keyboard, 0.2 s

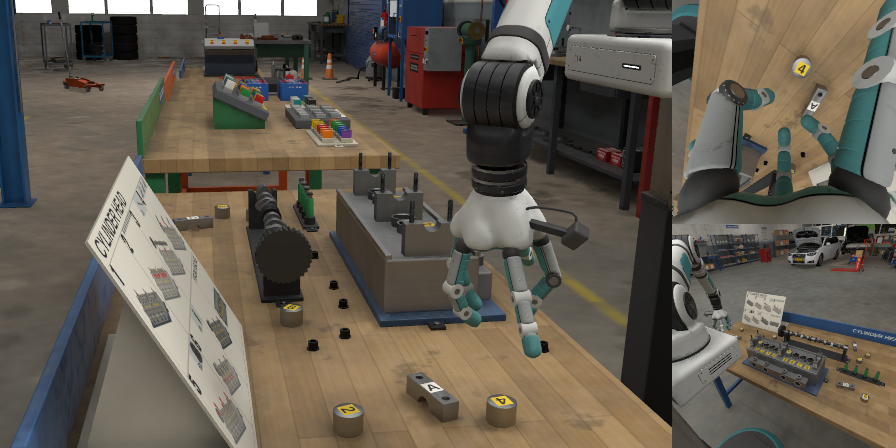R 193 338 874, 7 99 11, -98 5 20, 47, tips 0 -31 146, 113 -37 129, 18 26 146, -18 26 147, -113 -37 129. Base. Camera 466, 0 26 96, 100 -1 0

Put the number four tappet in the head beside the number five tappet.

> d3 f37 s24
